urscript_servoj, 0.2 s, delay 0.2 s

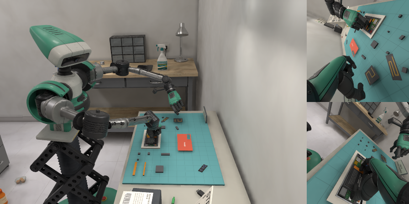R joints 94 36 -107 93 116 -43 -49, 469 -17 12, 1 0 -100, -1 100 0, 26, tips 17 18 106, 17 76 107, 7 43 74, -10 40 66, -21 39 59. L joints 91 50 -95 76 122 -46 -90, 625 212 69, 44 0 -90, 0 100 0, 31, tips 16 -15 108, 16 -79 109, 6 -43 74, -10 -40 66, -21 -39 59. Torso joints 260. Base. Camera 583 -1165 752, -8 91 -40, 100 6 -4
servoj([1.6429, 0.6241, -1.8747, 1.6217, 2.0220, -0.7421, -0.8576]) # right
rq_move(185) # right
set_thumb([0.017, 0.018, 0.106]) # right
set_index([0.017, 0.076, 0.107]) # right
set_middle([0.007, 0.043, 0.074]) # right
set_ring([-0.010, 0.040, 0.066]) # right
set_little([-0.021, 0.039, 0.059]) # right
servoj([1.5882, 0.8813, -1.6656, 1.3191, 2.1331, -0.8089, -1.5643]) # left
rq_move(173) # left
set_thumb([0.016, -0.015, 0.108]) # left
set_index([0.016, -0.079, 0.109]) # left
set_middle([0.006, -0.043, 0.074]) # left
set_ring([-0.010, -0.040, 0.066]) # left
set_little([-0.021, -0.039, 0.059]) # left
set_torso([0.260])
set_base([0.000, 0.000, 0.0000])

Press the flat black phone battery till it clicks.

servoj([1.6171, 0.6168, -1.8760, 1.6041, 2.0147, -0.7323, -0.8717]) # right
rq_move(183) # right
set_thumb([0.016, 0.018, 0.106]) # right
set_index([0.016, 0.076, 0.107]) # right
set_middle([0.007, 0.044, 0.074]) # right
servoj([1.5860, 0.8759, -1.6640, 1.3090, 2.1365, -0.8121, -1.5691]) # left
set_thumb([0.015, -0.015, 0.109]) # left
set_ring([-0.010, -0.041, 0.067]) # left
set_little([-0.022, -0.039, 0.059]) # left
